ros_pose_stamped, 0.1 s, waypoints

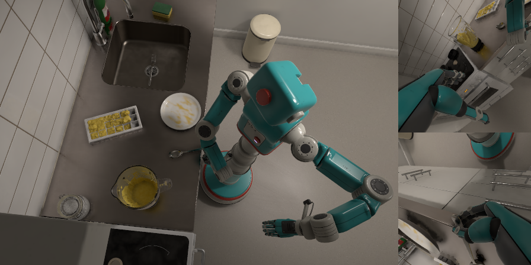R 193 -109 -1, -15 -99 0, 2 -1 -100, 7, tips 10 22 82, 16 38 83, 4 38 83, -7 27 44, -14 26 39. L 248 273 281, 0 0 -100, -77 64 0, 63, tips 10 8 81, 14 -69 82, 3 -70 83, -8 -70 80, -19 -69 68. Camera 484 107 1153, -26 -24 -94, -77 63 5
right_pose: {position: {x: 0.1925, y: -0.1092, z: -0.0007}, orientation: {x: -0.060, y: -0.703, z: 0.707, w: 0.045}}
right_gripper: {position: 0.0066}
right_thumb: {thumb_x: 0.0101, thumb_y: 0.0217, thumb_z: 0.0823}
right_index: {index_x: 0.0162, index_y: 0.0383, index_z: 0.0835}
right_middle: {middle_x: 0.0039, middle_y: 0.0382, middle_z: 0.0833}
right_ring: {ring_x: -0.0067, ring_y: 0.0268, ring_z: 0.0437}
right_little: {little_x: -0.0144, little_y: 0.0256, little_z: 0.0393}
left_pose: {position: {x: 0.2482, y: 0.2725, z: 0.2813}, orientation: {x: -0.424, y: 0.906, z: -0.002, w: 0.000}}
left_gripper: {position: 0.0634}
left_thumb: {thumb_x: 0.0099, thumb_y: 0.0076, thumb_z: 0.0813}
left_index: {index_x: 0.0139, index_y: -0.0695, index_z: 0.0821}
left_middle: {middle_x: 0.0026, middle_y: -0.0698, middle_z: 0.0827}
left_ring: {ring_x: -0.0083, ring_y: -0.0702, ring_z: 0.0802}
left_little: {little_x: -0.0186, little_y: -0.0687, little_z: 0.0676}

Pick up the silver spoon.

right_pose: {position: {x: 0.1925, y: -0.1092, z: -0.0008}, orientation: {x: -0.061, y: -0.705, z: 0.705, w: 0.043}}
right_gripper: {position: 0.0000}
right_thumb: {thumb_x: 0.0101, thumb_y: 0.0294, thumb_z: 0.0824}
right_index: {index_x: 0.0161, index_y: 0.0332, index_z: 0.0832}
right_middle: {middle_x: 0.0039, middle_y: 0.0322, middle_z: 0.0823}
right_ring: {ring_x: -0.0067, ring_y: 0.0269, ring_z: 0.0438}
right_little: {little_x: -0.0142, little_y: 0.0256, little_z: 0.0393}
left_pose: {position: {x: 0.2479, y: 0.2729, z: 0.2813}, orientation: {x: -0.426, y: 0.905, z: 0.000, w: -0.001}}
